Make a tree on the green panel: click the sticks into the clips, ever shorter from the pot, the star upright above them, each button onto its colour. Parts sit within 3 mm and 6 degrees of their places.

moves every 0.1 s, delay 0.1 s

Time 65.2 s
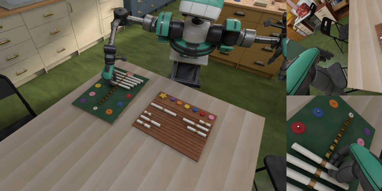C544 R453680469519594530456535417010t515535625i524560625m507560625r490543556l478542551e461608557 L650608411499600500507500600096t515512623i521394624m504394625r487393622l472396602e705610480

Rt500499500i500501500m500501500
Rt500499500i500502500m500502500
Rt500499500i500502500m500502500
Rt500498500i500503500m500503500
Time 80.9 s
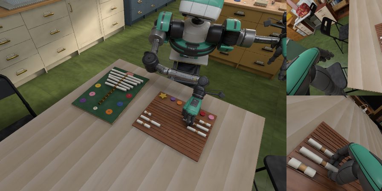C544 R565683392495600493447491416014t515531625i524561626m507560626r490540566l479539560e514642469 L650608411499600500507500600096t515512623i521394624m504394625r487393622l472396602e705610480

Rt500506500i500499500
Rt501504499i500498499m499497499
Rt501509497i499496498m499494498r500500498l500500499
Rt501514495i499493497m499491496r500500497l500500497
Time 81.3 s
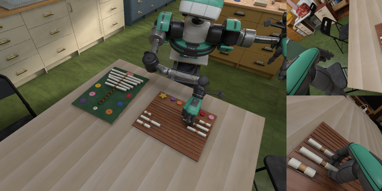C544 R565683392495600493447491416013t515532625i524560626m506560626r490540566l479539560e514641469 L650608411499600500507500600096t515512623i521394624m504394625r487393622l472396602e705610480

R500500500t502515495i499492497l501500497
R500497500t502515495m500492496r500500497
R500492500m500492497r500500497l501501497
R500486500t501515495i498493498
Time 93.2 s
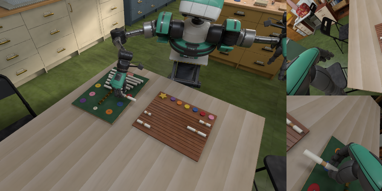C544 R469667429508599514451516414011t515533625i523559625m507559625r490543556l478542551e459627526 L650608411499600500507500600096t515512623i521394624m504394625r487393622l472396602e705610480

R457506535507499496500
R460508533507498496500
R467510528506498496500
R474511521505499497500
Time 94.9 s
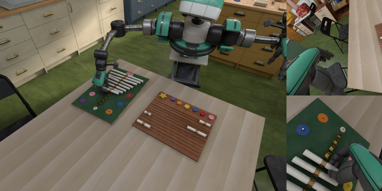C544 R443679451518594530457535417011t515533625i523559625m507559625r490543556l478542551e458621540 L650608411499600500507500600096t515512623i521394624m504394625r487393622l472396602e705610480

hold
R500501500
hold
hold
Rt501508498i500496499m499496499
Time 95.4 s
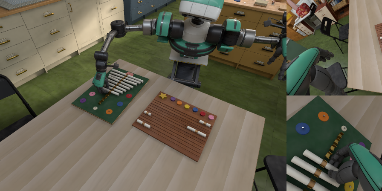C544 R443681451518594530457535417011t515533625i523559625m507559625r490543556l478542551e458622540 L650608411499600500507500600096t515512623i521394624m504394625r487393622l472396602e705610480

Rt501500500i500500501m500499500
Rt500499500i500501500m500501500
Rt500499500i499501500m500502500
Rt500498499i500502499m500503499
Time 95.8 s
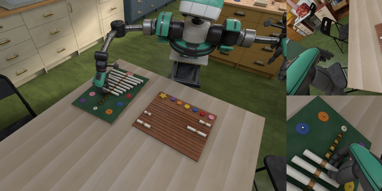C544 R443680451518594530457535417014t515531625i524560626m507560626r490543556l478542551e458622540 L650608411499600500507500600096t515512623i521394624m504394625r487393622l472396602e705610480

Rt500498500i500503500
Rt500498500
Rt500499500r500499502l500499501
R500499500t500501500l501497503
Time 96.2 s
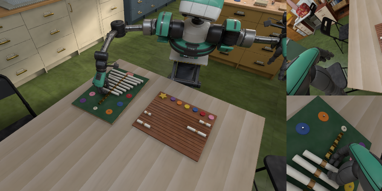C544 R443680451518594530457535417018t515529625i524563626m507562625r490543556l478542551e458622540 L650608411499600500507500600096t515512623i521394624m504394625r487393622l472396602e705610480

R500497500m500501501r500498506l500498505
R500493500r500499504
R500489500l500500502
R504485498r500500502l500501503
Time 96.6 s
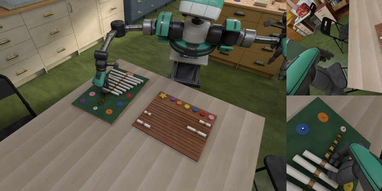C544 R443679451518594530457535417018t515530625i524563626m507563626r490541561l478539555e458621540 L650608411499600500507500600096t515512623i521394624m504394625r487393622l472396602e705610480

R511482495499500501500
R521482489497500501500r500500502
R533483483497501502500r500500502l501500501
R542486478497501502500r500500502e500504485
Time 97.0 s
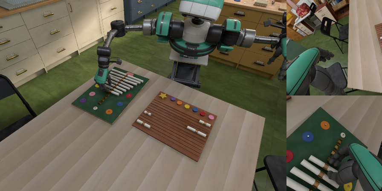C544 R449672447516595528456532416018t515530625i524563626m507563626r490541563l478540558e458621539 L650608411499600500507500600096t515512623i521394624m504394625r487393622l472396602e705610480

R546489475496501502500r500500502l501500501
R547491473496501502500l500499501
R549494474496501502500r500499501
R549495474496501503500
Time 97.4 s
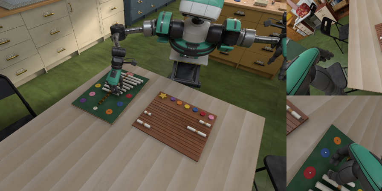C544 R469667436513597522454526415018t515530625i524563626m507563626r490541565l479539559e458624531 L650608411499600500507500600096t515512623i521394624m504394625r487393622l472396602e705610480

R549496474496501503500
R549497473496501502500
R549497473496501502500e513510461
R549498474496500502500e516508460
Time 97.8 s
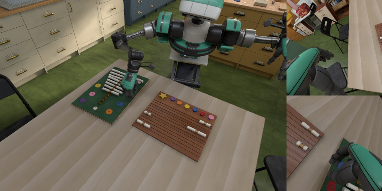C544 R489666424510598516451519415018t515530625i524563626m507563626r490540566l478539559e462631516 L650608411499600500507500600096t515512623i521394624m504394625r487393622l472396602e705610480

R548498474496500503500e520508460
R548499474496501503500e523508460
R549500474496501502500e526506460
R549501473496501502500e529505461
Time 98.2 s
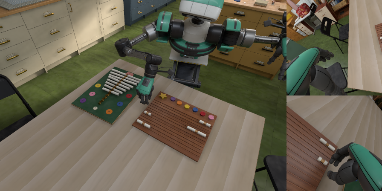C544 R510666413506599510450512414018t515530625i524563626m507563626r490540566l478539559e470634499 L650608411499600500507500600096t515512623i521394624m504394625r487393622l472396602e705610480

R549501473496501502500e532503463
R549502474496501502500
R549502474496501503500
R549503474495501503500
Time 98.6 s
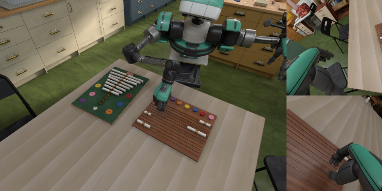C544 R531666401503600505449506414018t515530625i524563626m507563626r490540566l478539559e483635483 L650608411499600500507500600096t515512623i521394624m504394625r487393622l472396602e705610480

R549504474495501502500
R547506474495501502500e542496476
R546507475496501502500e544494479
R541508477496501502500e541496484
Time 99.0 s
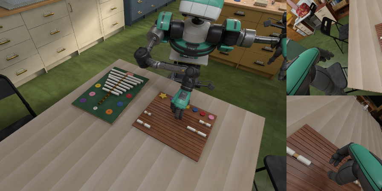C544 R551669389499600499447499415018t515530625i524563626m507563626r490540566l478539559e502635471 L650608411499600500507500600096t515512623i521394624m504394625r487393622l472396602e705610480

R534509482496500502500
R523510487496500502500
R513508493496501501500
R505506497
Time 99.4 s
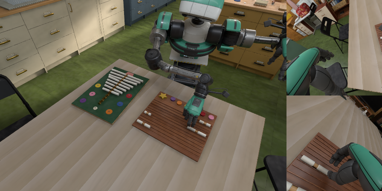C544 R564672382496600494447493416018t515530625i524563626m507563626r490540566l478539559e517634466 L650608411499600500507500600096t515512623i521394624m504394625r487393622l472396602e705610480

R501503499499500500500
R500501500
hold
hold
R500508500t500499500i500501500m500501500
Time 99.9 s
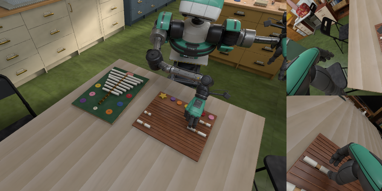C544 R565673381496600493447492416018t515530625i524563626m507563626r490540566l478539559e519634466 L650608411499600500507500600096t515512623i521394624m504394625r487393622l472396602e705610480

R500516499
R500518499
R499516499
R500513500
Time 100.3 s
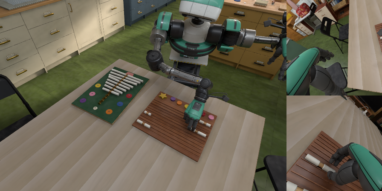C544 R565679381496600493447492416020t515529625i524564626m507564626r490540566l478539559e519637466 L650608411499600500507500600096t515512623i521394624m504394625r487393622l472396602e705610480

R500510500
R500505500
hold
hold
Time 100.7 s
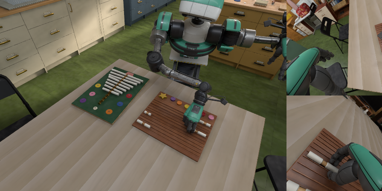C544 R565683381496600493447491416020t515530625i524564626m507564626r490540566l478539559e520639467 L650608411499600500507500600096t515512623i521394624m504394625r487393622l472396602e705610480

Rt500504500i500495500m500496500
Rt500506500i500493500m500494500
Ri500493500m500494500
Rt501507499i500497499m500494499
Rt501505499i499495499m500497499
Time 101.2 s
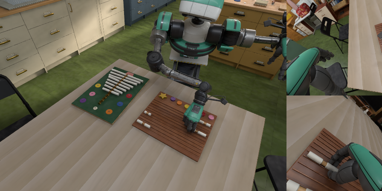C544 R565683381496600493447492416013t514532625i524560627m507560626r490540566l478539559e520639467 L650608411499600500507500600096t515512623i521394624m504394625r487393622l472396602e705610480

Rt501511497i499493498m499496498r500500499l501500499
Rt502516495i498491497m499494497r500500497l501500497
Rt502517494i498490496m499493496
Rr500500497l501500497
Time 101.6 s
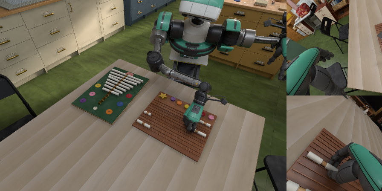C544 R565683381496600493447492416011t515533625i524558626m506559626r490540565l479539558e520639467 L650608411499600500507500600096t515512623i521394624m504394625r487393622l472396602e705610480

R500498501r500500497l501500497
R500494501
R500489500r500500497l500500498
R498484501
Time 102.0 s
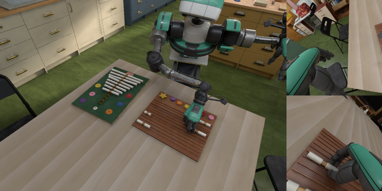C544 R565682381496600493447492416011t515533624i524558626m506559625r491540561l480539555e520638467 L650608411499600500507500600096t515512623i521394624m504394625r487393622l472396602e705610480

R492481504501499500500t502516495r500501497l500501498e489491500
R484481508502499499500e480491502
R472483514503499498500
R462485519504499498500r499501499l500501499
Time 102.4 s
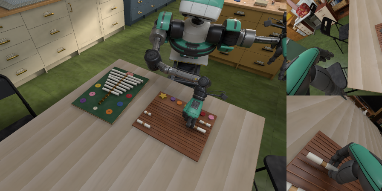C544 R561675383496600494447493415011t514533624i524558626m506559625r491540558l479540553e515635467 L650608411499600500507500600096t515512623i521394624m504394625r487393622l472396602e705610480

R454488522504499498500
R451490524504499498500
R450493525505499498500r500501499l500501499e455499525
R450494525505499497500e457497528
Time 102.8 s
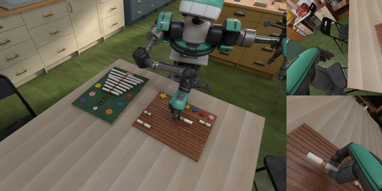C544 R544670392499600499448498414011t514533624i524558626m506559625r490541557l479541552e497636474 L650608411499600500507500600096t515512623i521394624m504394625r487393622l472396602e705610480

R449495525504499497500e460498531
R449496525504499498500r500502499e464498533
R449497525505499498500e467497534
R450497525505500498500e470495535
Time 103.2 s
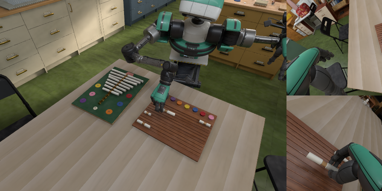C544 R522668403503600504450505414011t514533624i524558626m506559625r490542556l478542551e480635487 L650608411499600500507500600096t515512623i521394624m504394625r487393622l472396602e705610480

R450499525505500498500e472495536
R450499525504499498500e475493537
R450500525504499497500e478492538
R450500525504499497500
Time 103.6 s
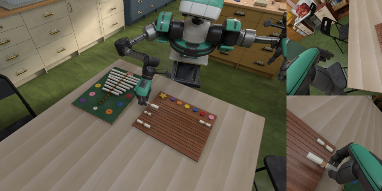C544 R501667414506599511451512414011t514533624i524558626m506559625r490543556l478542551e468633502 L650609411499600500507500600096t515512623i521394624m504394625r487393622l472396602e705610480

R450501525505499498500
R450501525505499498500
R450502524504499498500
R450503524504499498500
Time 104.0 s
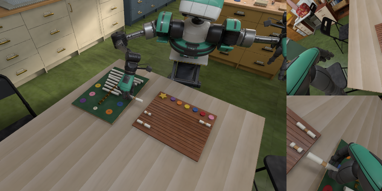C544 R480667425510598517452520414011t514533624i524558626m506559625r490543556l478542551e461629517 L650608411499600500507500600096t515512623i521394624m504394625r487393622l472396602e705610480

R450504525504500498500
R450504525504500497500
R452506524504499497500
R455507522504499498500
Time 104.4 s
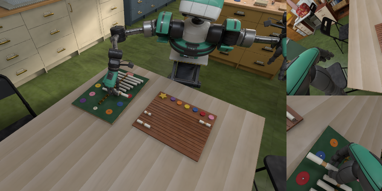C544 R459669435513596523454527415011t514533624i524558626m506559625r490543556l478542551e458625529 L650608411499600500507500600096t515512623i521394624m504394625r487393622l472396602e705610480

R462508518503499499500
R470509514503499499500
R481509509503500499500
R490508505502500499500
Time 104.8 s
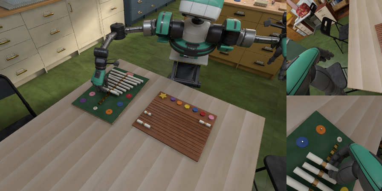C544 R443672444516595528456532416011t514533624i524558626m506559625r490543556l478542551e458623534 L650608411499600500507500600096t515512623i521394624m504394625r487393622l472396602e705610480

R496505502
hold
hold
hold
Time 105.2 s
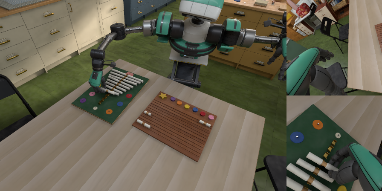C544 R440675445517594530457534417011t514533624i524558626m506559625r490543556l478542551e458624534 L650608411499600500507500600096t515512623i521394624m504394625r487393622l472396602e705610480

R500503500501502500500
R500507499501503500500
R501510499
R501510499
R500509500
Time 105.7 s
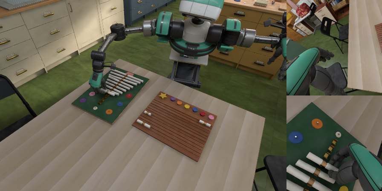C544 R440677445517594530455535418011t514533624i524558626m506559625r490543556l478542551e458625533 L650608411499600500507500600096t515512623i521394624m504394625r487393622l472396602e705610480

R500508500
hold
hold
hold
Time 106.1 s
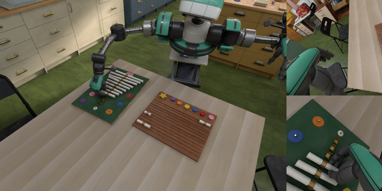C544 R440681445517594530455535418011t514533624i524558626m506559625r490543556l478542551e458625533 L650608411499600500507500600096t515512623i521394624m504394625r487393622l472396602e705610480

hold
hold
Rt501508498i499495499m500497499
Rt500501500i500499500m500499500
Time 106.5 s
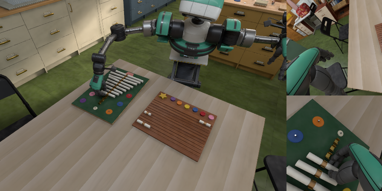C544 R440680445517594530455535418011t514533624i524558626m506559625r490543556l478542551e458625533 L650608411499600500507500600096t515512623i521394624m504394625r487393622l472396602e705610480

Rt500499500i500501500m500501500
Rt500499500i500502500m500502500
Rt500498500i500502500m500503500
Ri500503500
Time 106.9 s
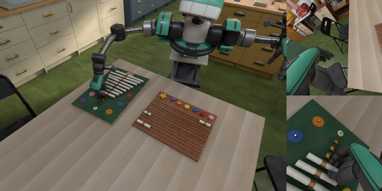C544 R440680445517594530455535418015t514531625i524560626m506561625r490543556l478542551e458625533 L650608411499600500507500600096t515512623i521394624m504394625r487393622l472396602e705610480

hold
Rt501500499i500503499r500499502l500499501
Ri500501499
Rr500498506l501498505
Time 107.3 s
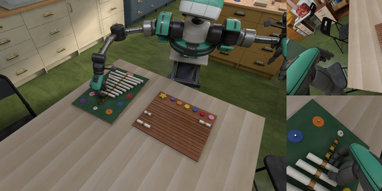C544 R440680445517594530455535418018t514530624i524563626m506563626r490543557l478541551e458625533 L650608411499600500507500600096t515512623i521394624m504394625r487393622l472396602e705610480

R500499500r500499504l500499504
R500497500l500499503
R500493500t500501500r500500502l500500502
R500489501
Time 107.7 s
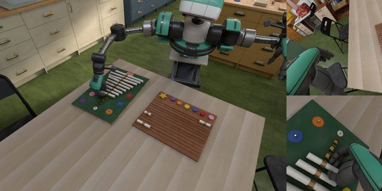C544 R440680445517594530455535418018t515530624i524563625m506563626r490542561l478539555e458625533 L650608411499600500507500600096t515512623i521394624m504394625r487393622l472396602e705610480

R502484498499501501500r500500502e499494500
R507480494498501502500r500500502l500500502e499493499
R516478487497500502500
R526480478495500503500r500500502
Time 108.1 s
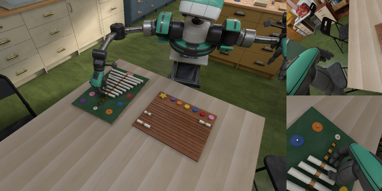C544 R442673443516595528453532418017t515531624i524563625m506563626r490541564l478539558e458623533 L650608411499600500507500600096t515512623i521394624m504394625r487393622l472396602e705610480

R534484471494501504500l501500501
R538488467493501504500r500499501l501500501
R540491465493501504500
R540494464494501504500r500499501
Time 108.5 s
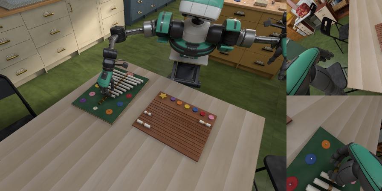C544 R456667430511598519451522416017t515531624i524563625m506563626r490541565l479539559e459625527 L650608411499600500507500600096t515512623i521394624m504394625r487393622l472396602e705610480

R540497464494501503500
R541499464493501503500
R541501464493501504500
R541502464493501504500e515507467
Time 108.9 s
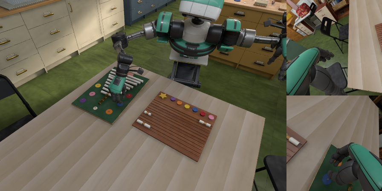C544 R473666414506599510449512415017t515531624i524563625m506563626r490540566l479539559e462630513 L650608411499600500507500600096t515512623i521394624m504394625r487393622l472396602e705610480

R540505465493501504500
R538507467493501504500
R534510471493501504500
R527512476494501504500
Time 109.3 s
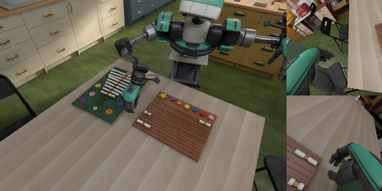C544 R490668399500600500447500415017t515531624i524563625m506563626r490540566l479539559e470634499 L650608411499600500507500600096t515512623i521394624m504394625r487393622l472396602e705610480

R519512484495500503500
R510510492496500502500
R504507497497500501500
hold
